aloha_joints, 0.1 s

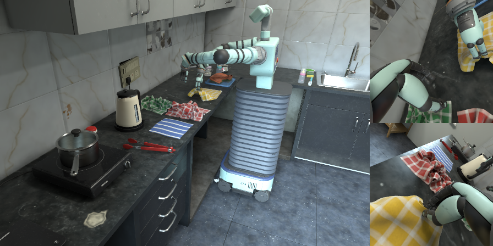R joints 85 12 -85 70 105 -47 -3, 438 173 909, -1 -1 -100, 7 100 -1, 0, tips 15 36 103, 18 48 105, 4 47 105. L joints 72 83 -75 99 124 -49 -15, 510 303 1002, 0 0 -100, -65 76 0, 43, tips 13 -11 105, 18 -67 105, 3 -67 105. Torso joints 289. Base. Camera -186 2037 1597, 33 -83 -45, -93 -38 2
[1.250, 1.453, -1.312, 1.721, 2.166, -0.851, -0.257, 0.54, 0.013, -0.011, 0.105, 0.018, -0.067, 0.105, 0.003, -0.067, 0.105, 1.485, 0.201, -1.476, 1.223, 1.831, -0.819, -0.048, 0.00, 0.015, 0.036, 0.103, 0.018, 0.048, 0.105, 0.004, 0.047, 0.105, 0.289, 0.000, 0.000, 0.000]

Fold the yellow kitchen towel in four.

[1.250, 1.453, -1.312, 1.721, 2.166, -0.851, -0.257, 0.54, 0.013, -0.012, 0.105, 0.018, -0.067, 0.105, 0.003, -0.067, 0.105, 1.450, 0.114, -1.475, 1.109, 1.815, -0.800, -0.098, 0.00, 0.016, 0.060, 0.089, 0.016, 0.028, 0.095, 0.004, 0.039, 0.101, 0.289, 0.000, 0.000, 0.000]
